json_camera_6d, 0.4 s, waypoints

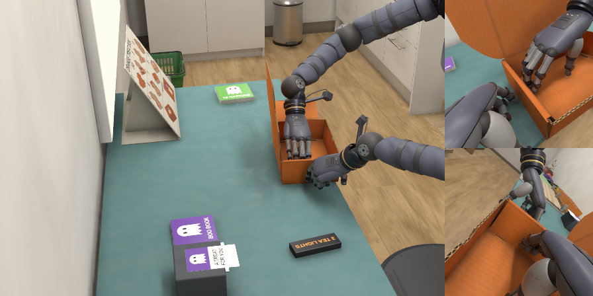R 238 36 1779, 4 93 36, 2 36 -93, 93, tips 15 -7 125, 21 101 125, 4 101 125, -12 101 121, -28 101 104. L 288 90 1681, 10 57 82, 99 4 -15, 57, tips 15 2 125, 15 -96 125, 6 -44 74, -10 -40 66, -21 -39 59. Base. Camera 952, -4 -87 -50
{"right": {"position": [0.238, 0.036, 1.779], "rotation": [0.999, -0.050, 0.004, 0.022, 0.358, -0.933], "gripper": 0.093, "thumb": [0.015, -0.007, 0.125], "index": [0.021, 0.101, 0.125], "middle": [0.004, 0.101, 0.125], "ring": [-0.012, 0.101, 0.121], "little": [-0.028, 0.101, 0.104]}, "left": {"position": [0.288, 0.090, 1.681], "rotation": [0.120, -0.820, 0.559, 0.988, 0.041, -0.151], "gripper": 0.057, "thumb": [0.015, 0.002, 0.125], "index": [0.015, -0.096, 0.125], "middle": [0.006, -0.044, 0.074], "ring": [-0.010, -0.040, 0.066], "little": [-0.021, -0.039, 0.059]}, "base": [0.000, 0.000, 0.000]}

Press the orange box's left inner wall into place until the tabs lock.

{"right": {"position": [0.239, 0.041, 1.784], "rotation": [0.999, -0.053, 0.004, 0.022, 0.349, -0.937], "gripper": 0.093, "thumb": [0.015, -0.006, 0.125], "index": [0.021, 0.101, 0.125], "middle": [0.004, 0.102, 0.124], "ring": [-0.013, 0.101, 0.121], "little": [-0.028, 0.101, 0.105]}, "left": {"position": [0.286, 0.089, 1.686], "rotation": [0.119, -0.818, 0.563, 0.988, 0.042, -0.149], "gripper": 0.057, "thumb": [0.015, 0.002, 0.125], "index": [0.015, -0.096, 0.125], "middle": [0.006, -0.044, 0.074], "ring": [-0.010, -0.040, 0.067], "little": [-0.021, -0.040, 0.059]}, "base": [0.000, 0.000, 0.000]}
